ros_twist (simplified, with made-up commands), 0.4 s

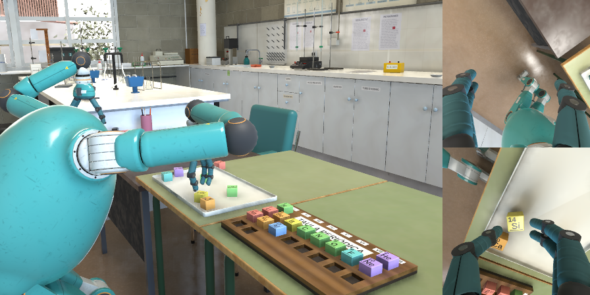R 420 -114 826, 1 0 -100, 86 52 1, 45, tips 0 -32 146, 12 30 147, -12 31 147. L 221 462 979, -1 1 -100, 69 -72 -1, 126, tips 0 75 145, 12 -74 147, -12 -74 147. Base. Camera -203 -1269 1251, 51 83 -23, 85 -53 -2

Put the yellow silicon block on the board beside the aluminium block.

right_twist: {linear: {x: 0.000, y: 0.000, z: -0.051}, angular: {x: 0.00, y: 0.00, z: 0.02}}
right_gripper: {position: 0.044}
right_thumb: {thumb_x: 0.000, thumb_y: 0.006, thumb_z: 0.000}
right_index: {index_x: 0.000, index_y: -0.003, index_z: 0.000}
right_middle: {middle_x: 0.000, middle_y: -0.006, middle_z: 0.000}
left_twist: {linear: {x: 0.000, y: 0.000, z: 0.000}, angular: {x: 0.00, y: 0.00, z: 0.00}}
left_gripper: {position: 0.126}
left_thumb: {thumb_x: 0.000, thumb_y: 0.000, thumb_z: 0.000}
left_index: {index_x: 0.000, index_y: 0.000, index_z: 0.000}
left_middle: {middle_x: 0.000, middle_y: 0.000, middle_z: 0.000}
cmd_vel: {linear: {x: 0.000, y: 0.000}, angular: {z: 0.000}}
